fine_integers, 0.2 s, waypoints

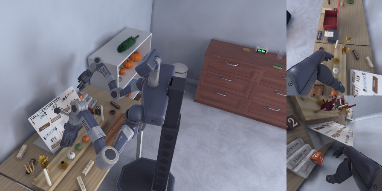R 647 -265 203, 60 -3 -80, 3 100 -1, 70, tips 15 4 125, 24 89 125, 7 89 126, -10 40 66, -21 40 59. L 469 347 315, 54 -36 -76, 16 -84 51, 96, tips 15 12 123, 21 -106 124, 4 -106 125, -13 -107 122, -28 -104 102. Base. Camera -110 1147 1355, 13 -77 -63, -97 -22 6
64716,-26523,20298,380,24943,-313,7021,1496,408,12452,2361,8936,12545,660,8923,12552,-1011,3985,6622,-2120,3958,5912,46851,34666,31495,25401,4210,6956,9600,1505,1198,12309,2111,-10567,12423,397,-10621,12529,-1255,-10687,12155,-2813,-10440,10220,0,0,0

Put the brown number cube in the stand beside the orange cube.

62028,-27399,23540,177,24762,-204,7076,1510,341,12447,2359,8955,12544,658,8942,12554,-1014,3991,6574,-2090,3962,5924,46819,34697,31473,25393,4215,6955,9600,1505,1198,12309,2111,-10567,12423,397,-10621,12529,-1255,-10687,12155,-2813,-10440,10220,5,-6,-1
